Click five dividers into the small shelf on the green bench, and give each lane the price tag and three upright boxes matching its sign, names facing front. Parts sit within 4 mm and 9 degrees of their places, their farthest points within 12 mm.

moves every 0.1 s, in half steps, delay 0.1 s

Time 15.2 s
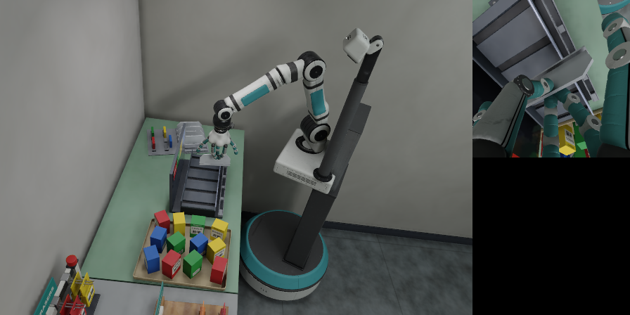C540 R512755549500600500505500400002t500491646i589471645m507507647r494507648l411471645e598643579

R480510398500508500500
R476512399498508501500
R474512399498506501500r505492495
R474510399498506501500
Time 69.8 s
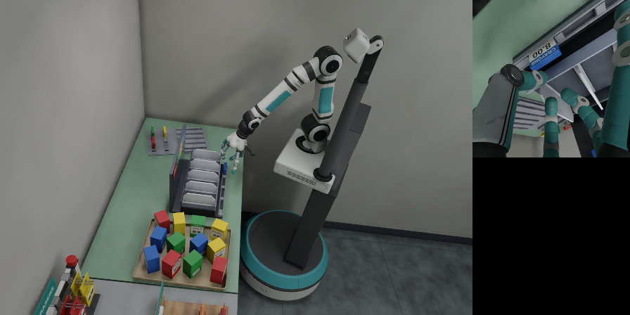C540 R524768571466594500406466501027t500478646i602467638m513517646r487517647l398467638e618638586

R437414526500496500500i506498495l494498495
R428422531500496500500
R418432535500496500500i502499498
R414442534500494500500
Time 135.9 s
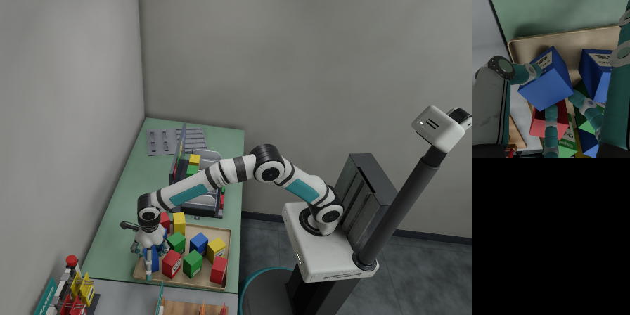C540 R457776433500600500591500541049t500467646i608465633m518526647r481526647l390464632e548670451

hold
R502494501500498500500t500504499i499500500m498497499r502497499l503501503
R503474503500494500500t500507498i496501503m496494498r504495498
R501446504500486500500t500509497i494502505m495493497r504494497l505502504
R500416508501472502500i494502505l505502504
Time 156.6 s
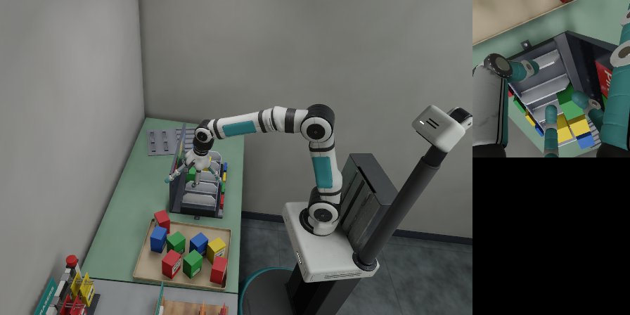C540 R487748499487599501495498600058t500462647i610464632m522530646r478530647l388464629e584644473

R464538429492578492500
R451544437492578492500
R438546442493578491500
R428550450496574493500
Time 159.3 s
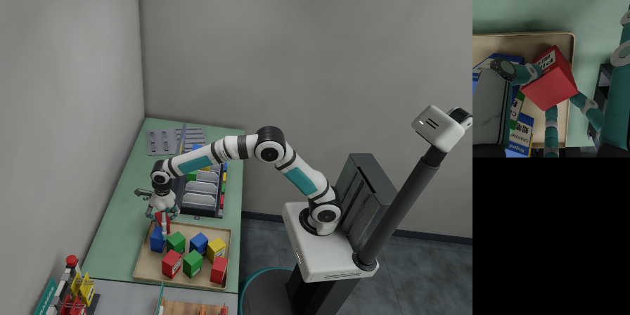C540 R461777475500600500587500550050t500467647i610464632m519527647r481527647l388464629e551666469

Rt500506498i501500499m500499499r502497499l501500501
Ri499500500l502500502
Ri499500501m499499499l503500503
Rt500504499m499498499l503501503
R502494501500498500500t500505499i501500499m498497499r502496499l505502504
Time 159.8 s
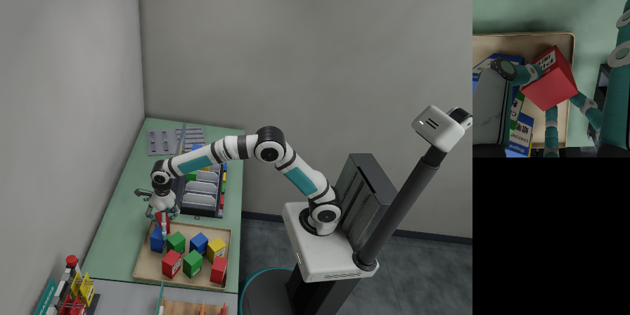C540 R461777475500600500587500550049t500469647i607465634m519527647r481527647l390464631e551666469

R502474501500490500500t500508497i499501501m497494498r504493498l506502505
R505446503501478502500t500510496i496502503m496493497r505492497l506502505
R508418506501456504500t500510496i494502505l506502505
R513402509501434504500i494502505l506502504
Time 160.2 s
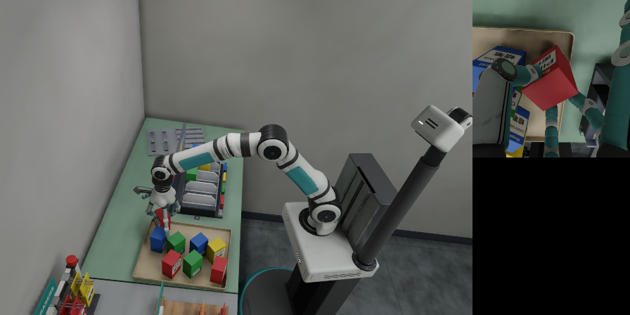C540 R461770475499600500580500560047t500469647i605466636m518526646r482526647l396466636e553663469

R516400514501422502500i494502504r504492497l506502504
R522410519501420502500i497501502l506502504
R526422526503418503500i498500501l507502504
R531430529503418503500i496501502l507502504
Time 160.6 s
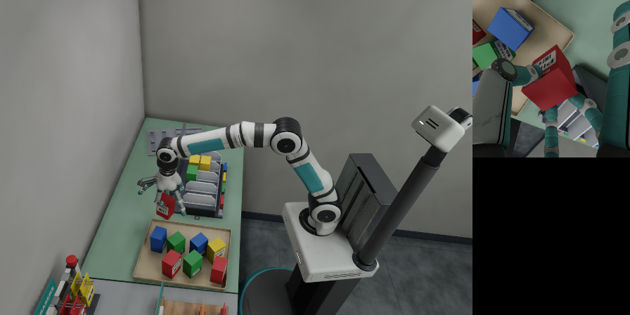C540 R465750478497600500535501593047t500469647i599468640m518526646r482526647l403468641e562655469

R538438533503418503500
R542444538505418503500i496501502l504501502
R546454545505418503500i496501502l503501501
R547466549505420503500i496501502
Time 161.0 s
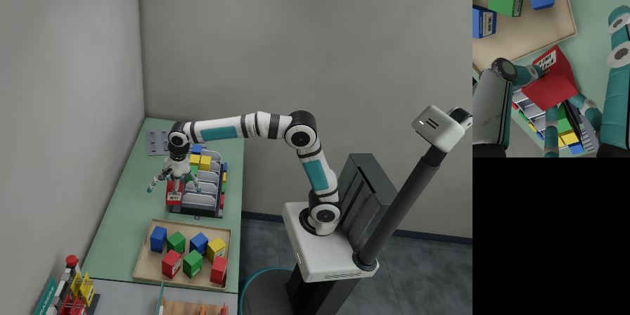C540 R473738485494600501476498597047t500469647i595469642m518526646r482526647l409470644e573649470

R545480558507420502500
R543492565507418504500i497501502
R537504573507418504500
R532516576509418502500
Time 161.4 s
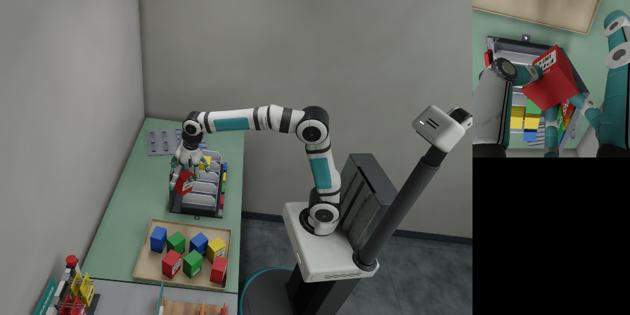C540 R482735498491600500426493567047t500469647i591470644m518526646r482526647l411471645e582644473

R530532577509422502500
R529544569509428502500i501500499
R524548547507444502500
R513542523505462503500
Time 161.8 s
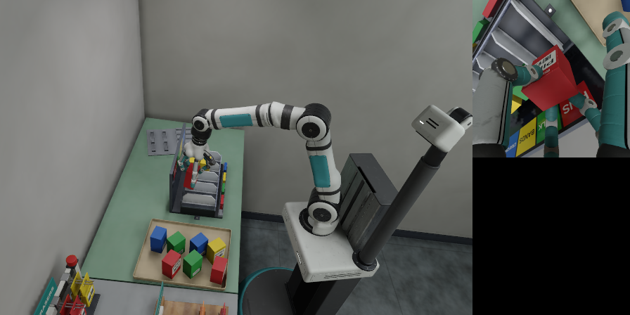C540 R487742513489599500402489518047t500469647i590470645m518526646r482526647l411471645e583644477

R507526509502480501500i499501500
hold
hold
hold
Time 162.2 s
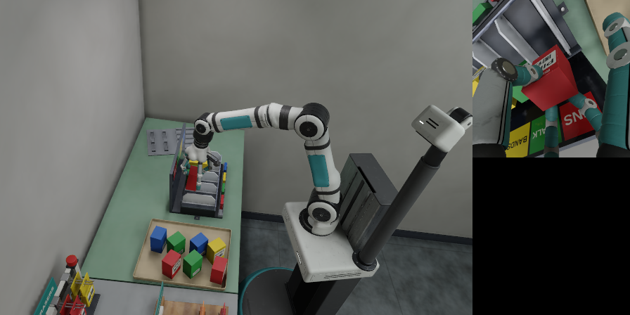C540 R488747515488599500401488505047t500469647i590471645m518526646r482526647l411471645e582645478

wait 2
R502500499
hold
R504498499
hold
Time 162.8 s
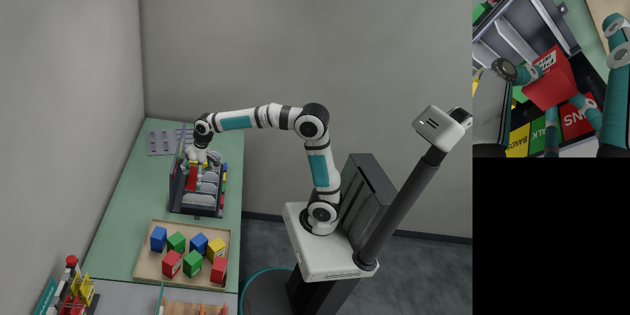C540 R488747515488599500401488505047t500469647i590471645m518526646r482526647l411471645e582645478

hold
R499520502t500508497i499500500r503492498
R493542504501502498500t500507497m498496498r502493498
R493558504t500506498i501499500m498497499r501494498l499500500
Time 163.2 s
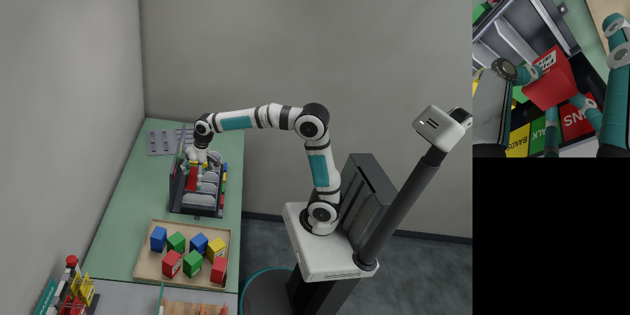C540 R488749515488599500401488505047t500469647i589471645m518526646r482526647l411471645e582645479

R494558502t500505498i504498498m499497499r501495498l497499498
R498548501500500500500i506498497r501496498l494498497
R498532501t500504499i507498496m500497500r502496499l493498496
R500516500i507498496m500498500r502497499l493498496
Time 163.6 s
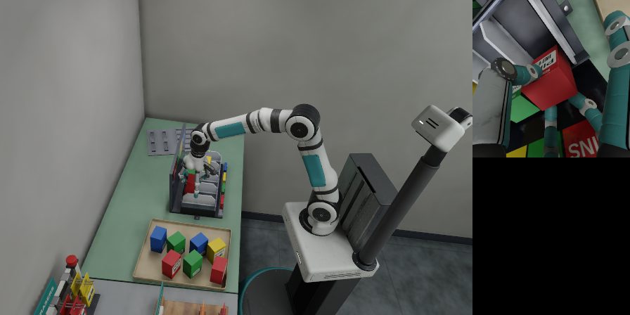C540 R487761515490599501401490506048t500469647i592470643m518526646r481526647l408470643e576649481

Ri506498497l494498497
Ri505498497m500498499r501497499l495498497
Ri504499498l496499498
Rt500503499
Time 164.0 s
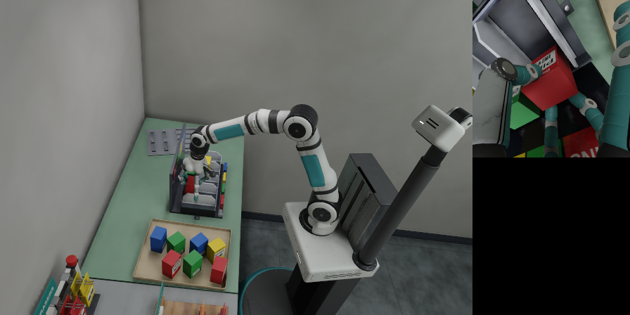C540 R486763515489599501401489506048t500468647i600467639m519527646r481526647l399467639e574649481

R500498500t500501500i499500500m500499500r500499500l501500500
Rt500499500i497501501m500500501r500501500l502501501
R500498500m500501500
Rt500499500m501501500r499501500
Rt500499500
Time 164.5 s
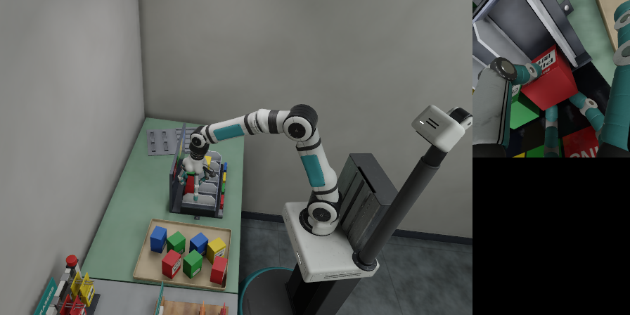C540 R486763515490599501401489506050t500467647i599468639m519527647r481527647l400468639e574649481

Rt500497500m502503500r498502500
R502496501500500508500t500497500m502503500r498502500
R504494501500498516500m501502500
R504494501502496520500m501500500
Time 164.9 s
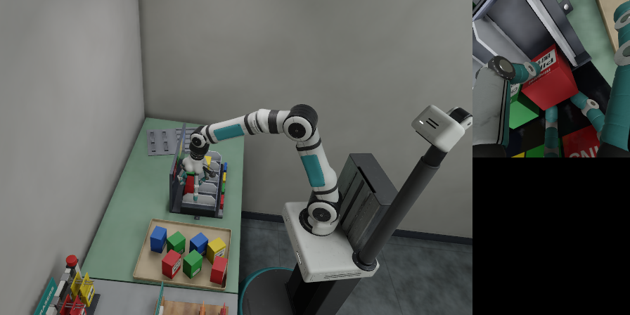C540 R486763515488599501401487506055t500464647i599468639m521530647r479529647l400468639e575649481

R504494501501498518500m500499500
R502494499502500514500
R502494499501500512500
R500496500500500508500t500499500i503499499l498499499
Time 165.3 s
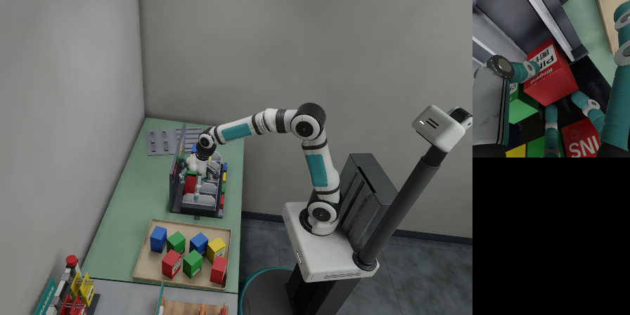C540 R486762516475597502403475504057t500464647i599468639m521530647r479530647l400468639e580646480

R500496500500500506500i506498497l493497495
R496496501500500506500t500500499i508497495l491497493
R494496502i509497493l492497493
R496498501i507498494l494498495
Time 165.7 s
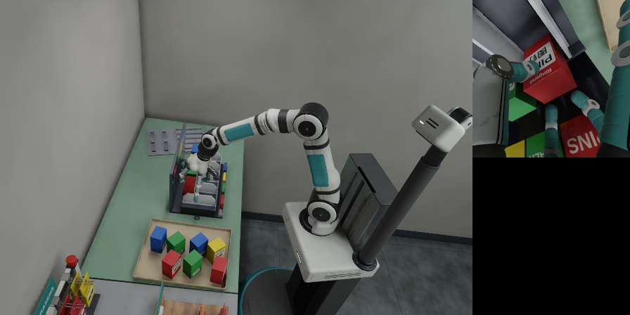C540 R485761515470595502405470504057t500463647i605466636m521530647r479530647l394466635e582645479

R500496500l496499496
R508484500i503499497
R512468499500498500500t500499500m501501500
R513454494502494499500
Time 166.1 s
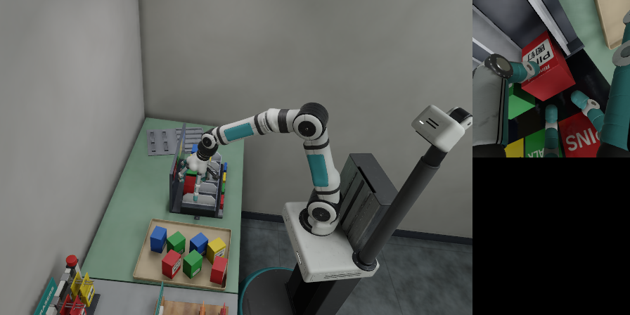C540 R485760516469595502405469504057t500463647i611464631m521530647r479530647l389464630e582645479

R511446487506486498500
R508442469511466495500
R506444448515446494500
R501448437518434491500
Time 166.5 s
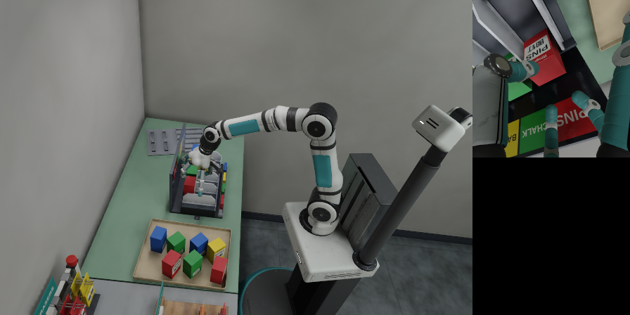C540 R487750512470595502405471491058t500463647i611464631m522530647r479530647l388464629e588642476

R498454434518430491500
R491462436518428491500
R487472437518426491500
R479486439516424491500
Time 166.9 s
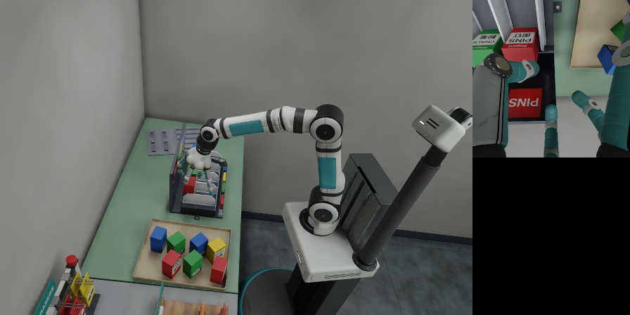C540 R486740499476597502421481442058t500462647i611464631m522530647r479530647l388464629e592641471

R473498441514426492500
R470510446512426490500
R469518448512426490500
R468524453512424492500
